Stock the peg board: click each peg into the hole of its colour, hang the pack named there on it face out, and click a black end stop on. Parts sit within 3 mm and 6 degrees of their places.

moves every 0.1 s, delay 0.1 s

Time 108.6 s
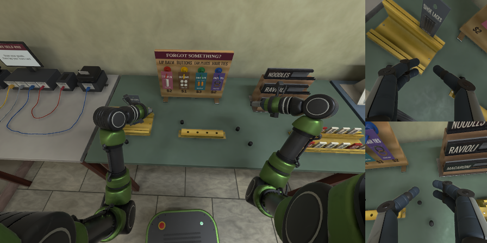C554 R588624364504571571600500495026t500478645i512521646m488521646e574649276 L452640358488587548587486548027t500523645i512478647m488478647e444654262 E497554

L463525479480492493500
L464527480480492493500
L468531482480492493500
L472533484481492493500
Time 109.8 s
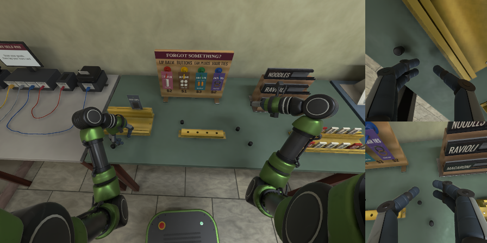C554 R585625364503571571600500496026t500478645i512521646m488521646e573651276 L428664342499600500573500568027t500523645i512479646m488478647e437655261 E497554

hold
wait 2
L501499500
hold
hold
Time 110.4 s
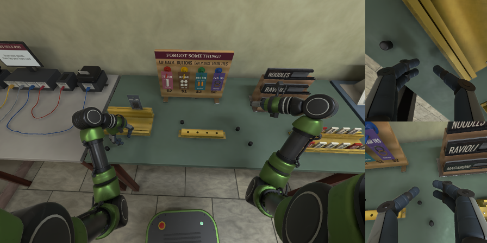C554 R585625364503571571600500496026t500478645i512521646m488521646e573651276 L428664342499600500573500568027t500523645i512479646m488478647e437655261 E497554

hold
L496500498
L492500496
L483500492
L475500489
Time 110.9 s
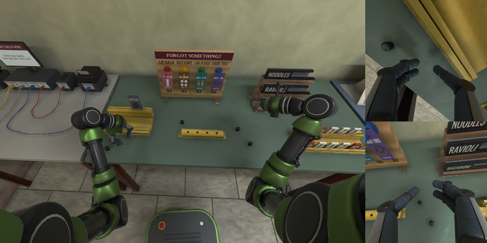C554 R585625364503571571600500496026t500478645i512521646m488521646e573651276 L427664342499600500573500568027t500523645i512479646m488478647e437655261 E497554

L466499485500500499500
L461500483
L461500483
L465500485
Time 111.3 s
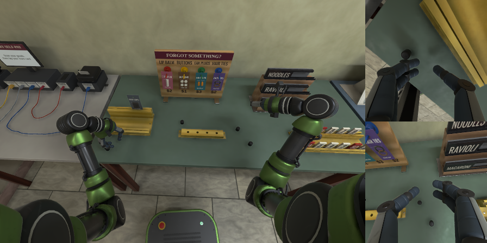C554 R585625364503571571600500496026t500478645i512521646m488521646e573651276 L415664337500600500573499568027t500523645i512479646m488478647e435655260 E497554

L475499489
L483499493
L491500496
hold
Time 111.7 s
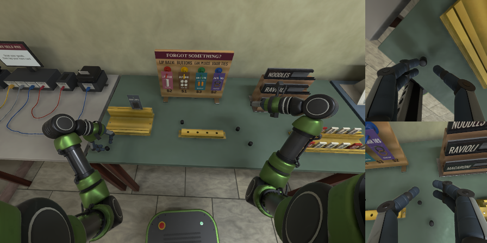C554 R585625364503571571600500496026t500478645i512521646m488521646e573651276 L407664334500600500573499568027t500523645i512479646m488478647e432655259 E497554

hold
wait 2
L500503499
L499507498499500500500
L499511498
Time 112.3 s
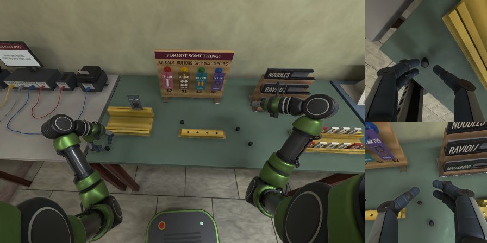C554 R585625364503571571600500496026t500478645i512521646m488521646e573651276 L406665333500600500573500568027t500523645i512479646m488478647e432655259 E497554

L499513498t500496500i500503500m500505499
L499512499t500495500i500504500m500506499
L500510499t500495500i500504500m500506500
L500506499t500495500i500504500m500505500
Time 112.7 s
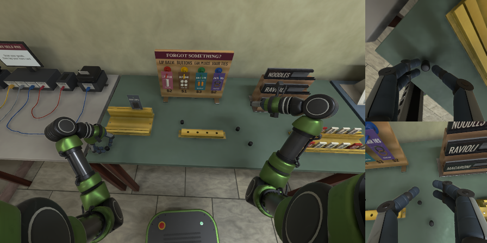C554 R585625364503571571600500496026t500478645i512521646m488521646e573651276 L406669333500600499573500568020t500519645i512481646m488482646e433655258 E497554

Lt500495500i500504500m500504500
Lt500495500i500504500m500505500
Lt500501500i500504500m500501500
Lt500501500i500501500
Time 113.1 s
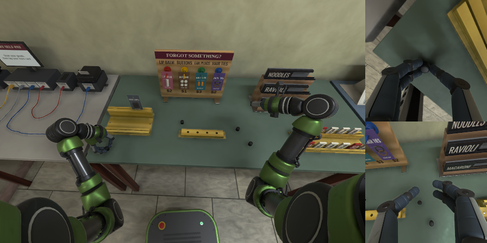C554 R585625364503571571600500496026t500478645i512521646m488521646e573651276 L406671333500600499573500568013t500515646i512485646m488486647e433655257 E497554

Lt500487495i500508497m500509496
L500497500501500500500t500475488i500515493m500517492
L501493500502500501500i500516493m500518492
L503485501504501501500i500516493
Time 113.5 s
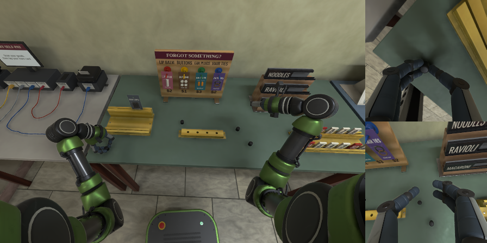C554 R585625364503571571600500496026t500478645i512521646m488521646e573651276 L406670333500600500573500568009t500512644i512486646m488486646e433656257 E497554

L507478502507502502500t500480490m500519492
L512471505511503503500
L518466507515504504500
L524464510518504504500
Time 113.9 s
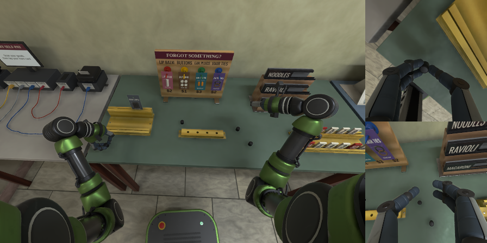C554 R585625364503571571600500496026t500478645i512521646m488521646e573651276 L408663335497600509575496566008t500512644i512486646m488486646e433656257 E497554

L529465512519505504500
L533468514519505504500
L535471515520505504500t500479489i500518492m500520491
L536473517520505504500
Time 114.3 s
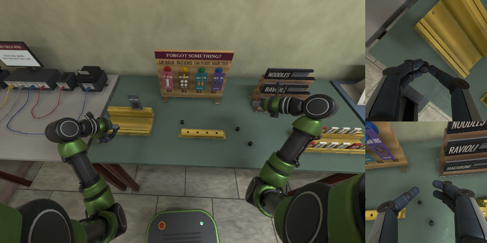C554 R585625364503571571600500496026t500478645i512521646m488521646e573651276 L418651340493595531579486560008t500512644i512486646m488486646e437656254 E497554

L537475517521505505500
L538477519521505505500t500480490i500517493m500519492
L539479519521505505500i500518492m500520491
L540480520521506504500t500477488i500520491m500522490
